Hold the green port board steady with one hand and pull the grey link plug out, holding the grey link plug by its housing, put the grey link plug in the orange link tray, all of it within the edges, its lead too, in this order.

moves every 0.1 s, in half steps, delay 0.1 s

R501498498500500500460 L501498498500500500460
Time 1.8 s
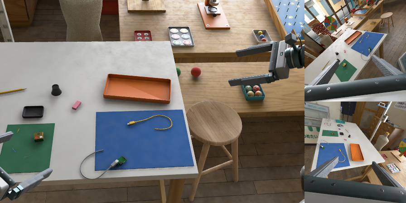C546 R580687471421553532530488595128e701701436 L435686377534557575578527444128e439711278

R492504493501496498460 L507504503498500499460
R478514485500492496460 L516516508496500500460
R455528472500484494470 L531534521491502501460
R432542460499476491500 L541552531489502500472
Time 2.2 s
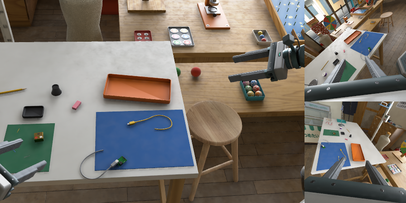C546 R578689470421554530527487595065e700700437 L437687378534558574578526443059e439711278

R412554450501468487500 L555568541485502500500
R398562443500464485500 L563580546482502502500
R393564439500460483500 L570586551480502501500
R391566438500460483500 L572586552478502500500
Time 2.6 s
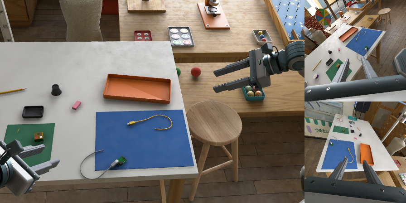C546 R563698462422560515508486599059e687706444 L446699386535565568577521440045e441715282

R392566436500460483500 L574586553478502500500
R392568436500460483500 L572588552478504500500
R392566436500460483500 L574588553478504500500
R393566439500460483500 L572588552478504500500
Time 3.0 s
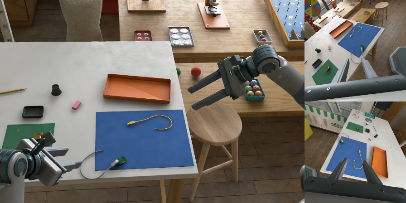C546 R544710452427568497483487598059e664714452 L458715395536573558576513437045e443720290

R393566439500460485500 L572586552480502501500
R395566439500462485500 L572586552480502501500
R396566437500462483500 L569580549480502501500
R395566439502462484500 L562572544482502502500
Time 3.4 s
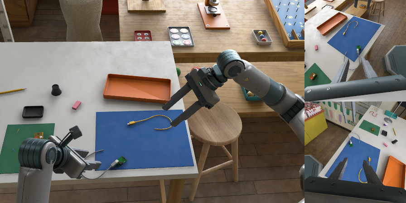C546 R525722442437575480460490591059e641719454 L470730404537580548575506434045e447725301

R397566440502460484500 L549556534487502501500
R397566440502460484500 L535542525491500501500
R402562442500464485500e365504471 L523524513494500500500
R409558447501466486500e373500467 L513512505
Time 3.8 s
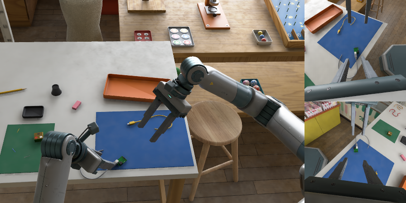C546 R507734432451581467438495579059e618720453 L478740410537583541574500433045e451728310

R427546456500472489500
R446534468501480492500
R469520481501488496500
hold
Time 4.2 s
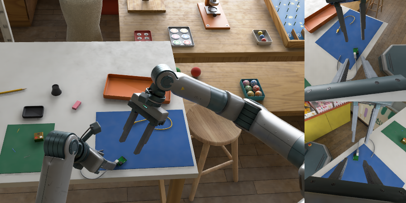C546 R495742425463584459426500568059e599720448 L479741411537584540574499433045e452728311

hold
hold
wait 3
R503496499 L503496499
hold
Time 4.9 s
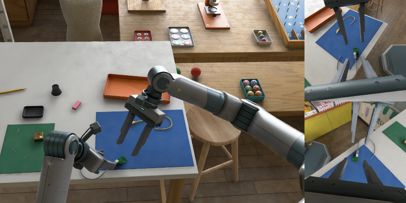C546 R494743425464584459425500567059e597720447 L479741411537584540574500433045e452728311

hold
R501496498
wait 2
R501500498501500498486
R495512491
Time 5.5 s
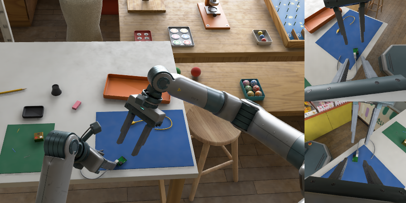C546 R494742425463584459425500567059e596719447 L479741411537584540574500433045e452728311

R488526482503500497500
R482538476503500497500
R480542475503500497492 L503500499500500500486
R483540478503500497500 L509512506502500501500
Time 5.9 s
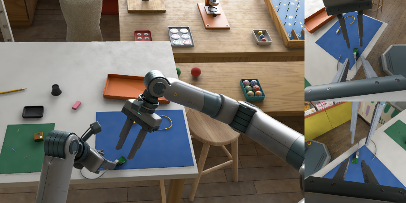C546 R491747422465585461425500567037e594720446 L479741411537584540574500433043e452728311

R486534482 L515528512503500499500
L521544519504500500500
R498508495 L523550524503500497492
R501500498 L522546521503500499500
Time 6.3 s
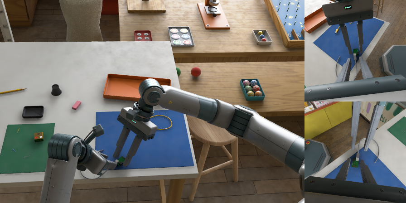C546 R489752419466586462425500567037e592723443 L481746413537583542574500433023e454731311

L517536517
L511520511
L507508505
hold
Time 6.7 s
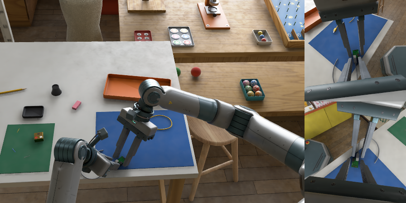C546 R489753419466586462425500567037e592723443 L484752416538582542574500433023e456735312

R503498499500500500463
hold
hold
hold
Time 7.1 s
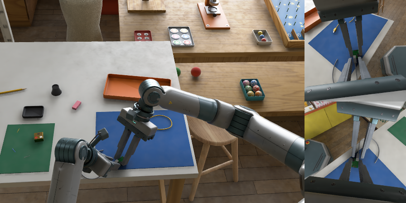C546 R489753419466586462425500567024e592723443 L484752416538582542574500433023e457735312

hold
hold
L501498498500500500477
hold
hold
L503498499
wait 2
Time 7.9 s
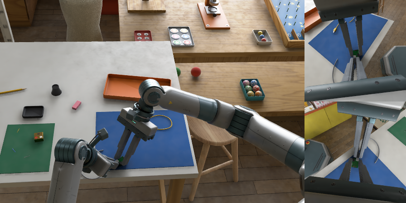C546 R489753419466586461425500566024e592723443 L484752416538582542575500433010e457735312

L498498495
L494498489
L489498485
L486498482
L479498483
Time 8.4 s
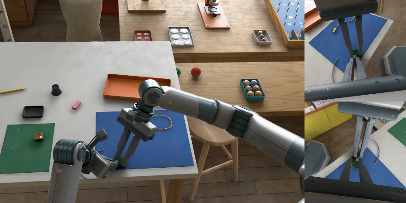C546 R489752418466585461425500566024e592723443 L483752415538582543574500433010e456735311

L471498486
L468498498497500503500
L474502507496500505500
L482502508
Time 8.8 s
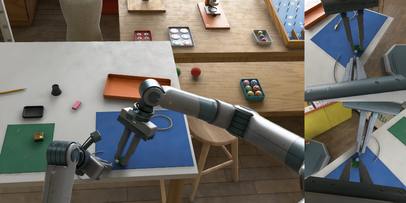C546 R489753419466586462425500567024e592723443 L479752413538583542574500433010e455734309

hold
hold
hold
hold
R501498498500500500513 L501498498500500500512
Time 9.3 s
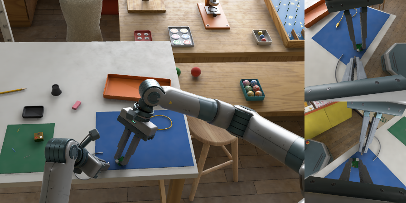C546 R489753419466586462425500567024e592723443 L477753414536584541574501433010e455733310

hold
hold
hold
R503490499 L499490497
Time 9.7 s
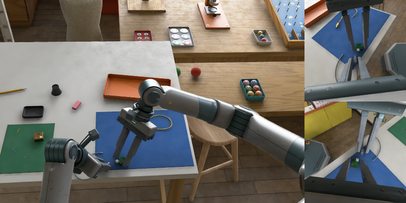C546 R489753419466586462425500567037e592723443 L476753414536584541574500433022e455733310

R503476499 L495478491
R493466497496500505500 L485460479
R475464492489500511500 L473444466
R461472489483500515500 L458434449500500500540
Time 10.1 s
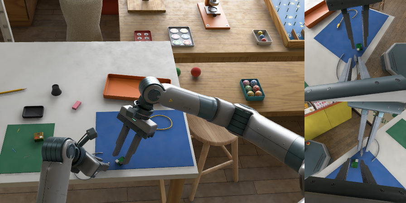C546 R488749419465585461425500567037e592722444 L475749412536584541574500433022e454732310

R454482486481500516500 L445434433500500500540
R457490489483500517500 L439440426500500500540
R467496491486500514500 L441450427500500500540
R479496494 L451460440498500499540
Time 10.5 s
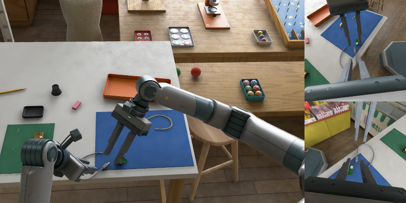C546 R481746417458577452425500566037e589723442 L465738402536584541575501433022e448726303

R491498496496502505500 L464470456498500499540
L477482472497500501515
L491490486
R503498499499500502500
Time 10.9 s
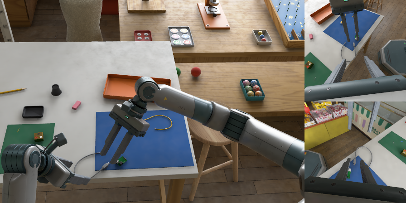C546 R478746417455574450426500567037e588725440 L459734394536584541575500434070e445722296

L503496499500500500500
hold
hold
L503498499
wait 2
R500506496500498500494
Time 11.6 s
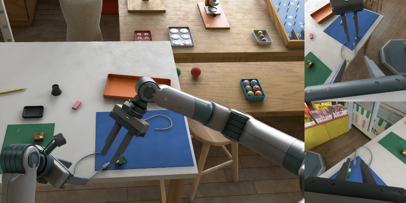C546 R478746416455574450426500567037e588725440 L459734394536584541575500434070e445722296

R495514490501496498500
R491522484
R488524482500496500492
R490522483500498500500
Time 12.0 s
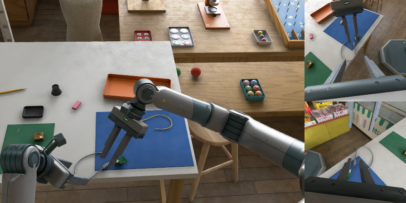C546 R477748415456574449425500566031e587725439 L459734394536584541575500434070e445722296

R491518486
hold
hold
hold
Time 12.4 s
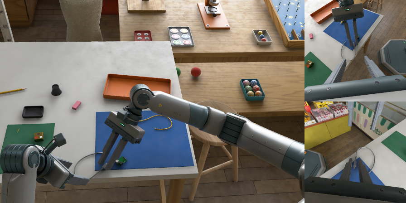C546 R475752413457574449424501565023e585727438 L459734394536584541575500434070e445722296

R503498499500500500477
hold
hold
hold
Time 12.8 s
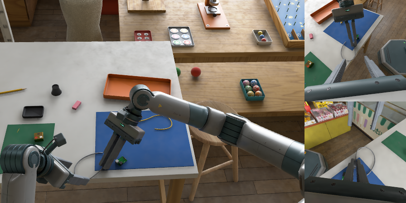C546 R475752413457575449424501565010e585727438 L459734394536584541575500434070e445722296

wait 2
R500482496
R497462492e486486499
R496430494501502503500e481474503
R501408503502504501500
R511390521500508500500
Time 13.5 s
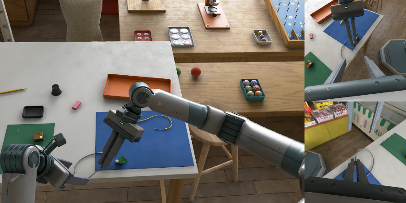C546 R475747412457575449424500565010e584725438 L459734394536584541575500434070e445722296

R522382537500510500500
R530380550498512499500
R533380558499514502500
R538388567500516500500
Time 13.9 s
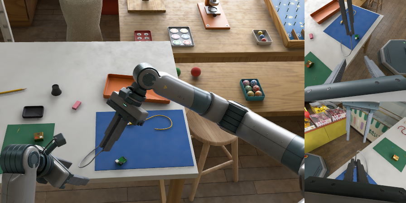C546 R477728417454575452428500569010e584715443 L459734394536584541575500434070e445722296

R542398579500520500500
R548416592500524500500e539456532
R554432603499526502500e548468532
R559450611499530502500
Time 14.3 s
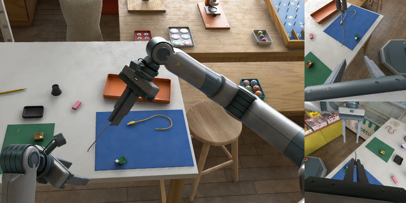C546 R483711430449575457436500577010e590705449 L459734394536584541575500434070e445722296

R561466619500532500500
R562480621500534500500
R561490623500534500500
R563496624500534500500
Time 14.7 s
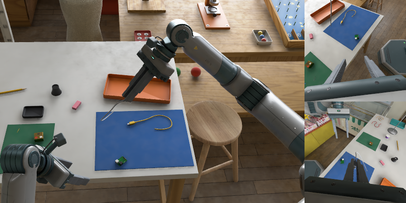C546 R493704449442574467451500587010e601702454 L459734394536584541575500434070e445722296

R562498626500534500500
R562498626500534500500
R561498623500534500500e549496511
R559498613500532500500
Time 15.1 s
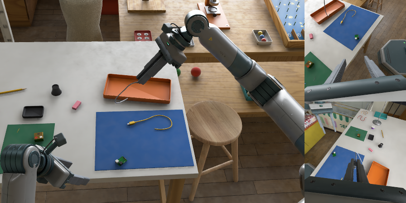C546 R504704471436574479469501595010e612701458 L459734394536584541575500434070e445722296

R552500598502528501500
R540498578503522499500 L501498498
R528498554503516499500
R516498530
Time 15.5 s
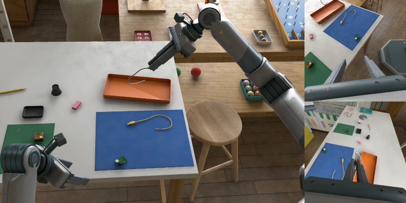C546 R513704489434574490485501599010e620700459 L459733394536584541575500434070e445722296

R508498512500504500500
hold
hold
hold
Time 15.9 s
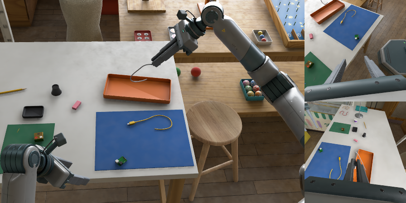C546 R515704493434574493489500599010e621699460 L459734394536584541575500434070e445722295

hold
hold
hold
R501498496
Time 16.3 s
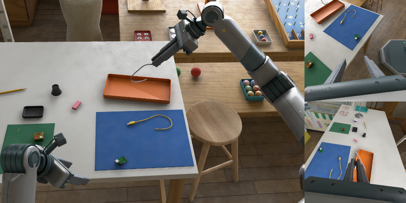C546 R515704493433574493489501599010e621699460 L459734394536584541575500434070e445722296

hold
hold
hold
hold
